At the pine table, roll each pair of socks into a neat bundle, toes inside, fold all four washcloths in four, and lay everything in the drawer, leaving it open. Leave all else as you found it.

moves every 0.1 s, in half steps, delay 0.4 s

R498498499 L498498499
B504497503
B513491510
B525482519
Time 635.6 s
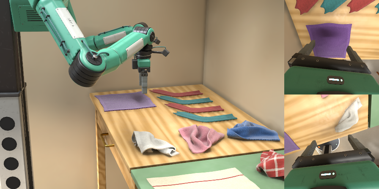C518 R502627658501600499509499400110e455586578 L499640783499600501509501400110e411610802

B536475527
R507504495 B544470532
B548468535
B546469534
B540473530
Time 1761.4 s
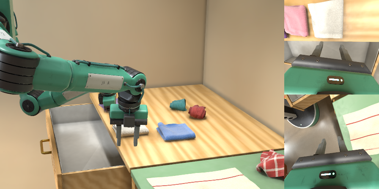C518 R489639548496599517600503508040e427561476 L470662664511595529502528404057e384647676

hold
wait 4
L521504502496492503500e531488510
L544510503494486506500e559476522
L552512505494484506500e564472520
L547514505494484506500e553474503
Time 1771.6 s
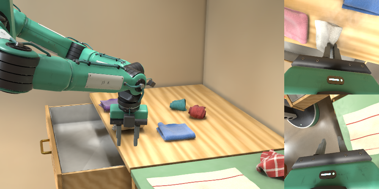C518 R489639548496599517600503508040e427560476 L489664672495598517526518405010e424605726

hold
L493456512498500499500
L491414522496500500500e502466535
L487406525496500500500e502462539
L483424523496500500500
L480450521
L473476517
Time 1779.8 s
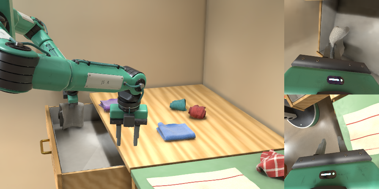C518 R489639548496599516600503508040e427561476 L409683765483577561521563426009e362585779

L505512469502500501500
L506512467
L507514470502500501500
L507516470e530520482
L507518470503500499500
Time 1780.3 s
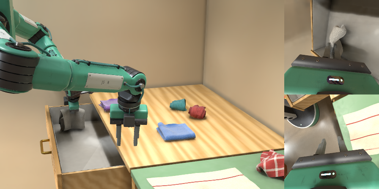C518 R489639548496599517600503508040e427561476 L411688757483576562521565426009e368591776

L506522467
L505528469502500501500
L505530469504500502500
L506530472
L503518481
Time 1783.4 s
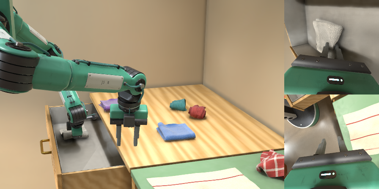C518 R489639548496599517600503508040e427561476 L417710734482573566519568429026e385612758

L499496497
L501496494
L503496486498500499500
L503496481
L502494479496500498500
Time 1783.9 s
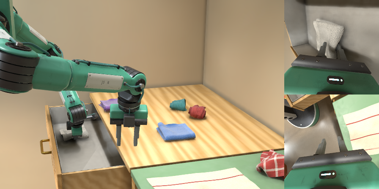C518 R489639548496599517600503508040e427561476 L417709734482573566519568429035e385612758

L504492480496500498500
L503486481494500499500
L502480483490500497500
L503474486488500496500
L503470486490500497503
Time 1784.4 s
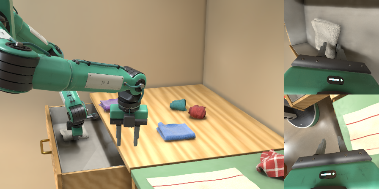C518 R489639548496599517600503508040e427561476 L418708730483575564519567428035e386613757

L504468484490498497500e501482514
L503468481488500496503
L503468481488500498500
L505466482488500498503
L508464481488500496500
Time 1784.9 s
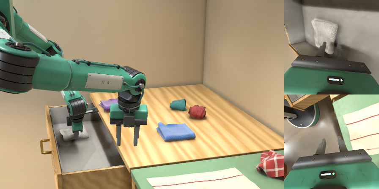C518 R489639548496599517600503508040e427561476 L420701724485581557522559422038e385609760

L509462480490500497503
L510460481490500497500
L512456482488500496503
L510456481488500498500
L510458481489500499500e507480508
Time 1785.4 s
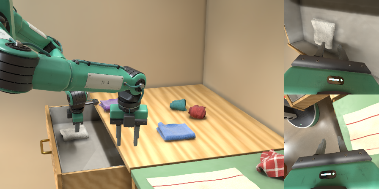C518 R489639548496599517600503508040e427561476 L422693719487586549523550417047e384606763

L506474489494500499500
hold
hold
hold
L497498501
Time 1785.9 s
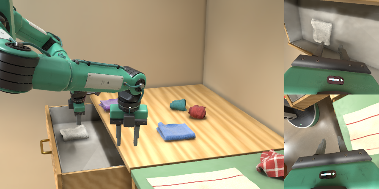C518 R489639548496599517600503508040e427561476 L425682714489591540524541412050e384600766

L501494498498500499503
L509474491496500498500
L520452483492502498503
L528442481490502497500
L532446483492502498503
L533454484492502498500
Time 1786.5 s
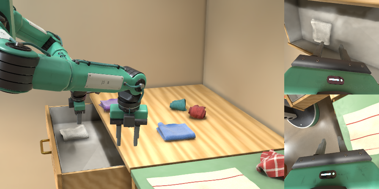C518 R489639548496599517600503508040e427561476 L426679713490592538524540411053e384600766

L538464484490504497500
L542478486490504497500
L549490490492502498503e529492488
L558496490494504499500
L568498491
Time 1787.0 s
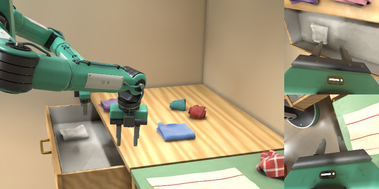C518 R489639548496599517600503508040e427561476 L436667708493595531522532408058e388596767

L578500494496504498500
L583500497495504497503
L582500498494504499500
L580500499494504499500e543494471
L572500502496504498500
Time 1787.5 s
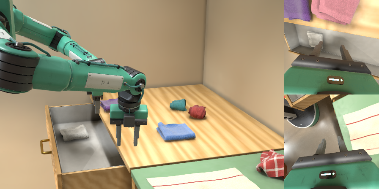C518 R489639548496599517600503508040e427561476 L451665706494596526520527406061e395595763

L560500502496504498500
L546502504496504498500
L532504503
L522510505499502497500
L518516505
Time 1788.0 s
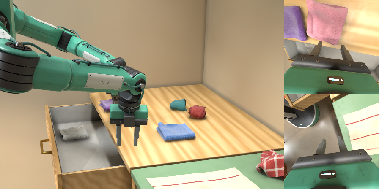C518 R489639548496599517600503508040e427560476 L472666706495597522517522404064e406594756

L516524504
L514528503
L508532502
L504530502
L501518503
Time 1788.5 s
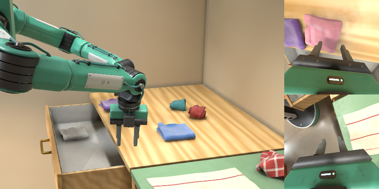C518 R489639548496599517600503508040e427560476 L481670707497598521515521403064e411596751

hold
hold
L497498501
hold
L498502504
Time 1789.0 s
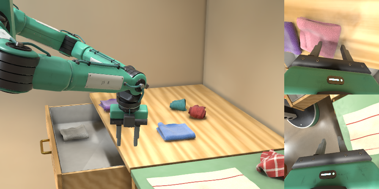C518 R489639548496599517600503508040e427560476 L483676707497598521515521403064e411598749

L497506505
L497510505
L497508505
L498504504
hold
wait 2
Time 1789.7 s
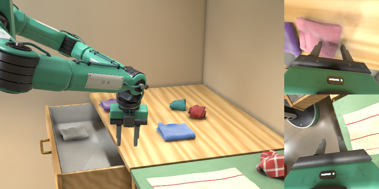C518 R489639548496599517600503508040e427560476 L482678708497598521515521403064e411599749

hold
L499502502
L499504502
L497504501
L496502503
L496504503
L498504504
